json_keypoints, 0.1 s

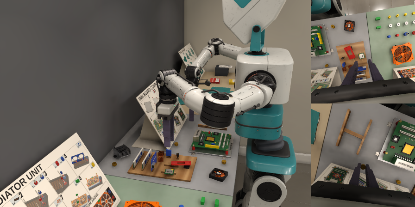R 375 -155 68, 0 0 -100, -20 98 0, 19. L 370 309 168, 0 0 -100, 0 100 0, 40. Base. Camera 82 1303 722, 30 -88 -36, -95 -31 -3
{"right": {"points": [375.0, -154.6, 187.8, 378.9, -174.0, 67.9, 371.3, -136.2, 67.7]}, "left": {"points": [370.3, 309.2, 287.9, 370.4, 339.2, 168.0, 370.3, 279.6, 167.9]}, "base": [0.0, 0.0, 0.000]}

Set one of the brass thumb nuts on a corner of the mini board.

{"right": {"points": [346.5, -126.5, 195.8, 352.0, -135.7, 75.8, 341.5, -118.2, 75.7]}, "left": {"points": [370.6, 309.2, 288.0, 370.7, 339.1, 168.0, 370.5, 279.5, 168.0]}}
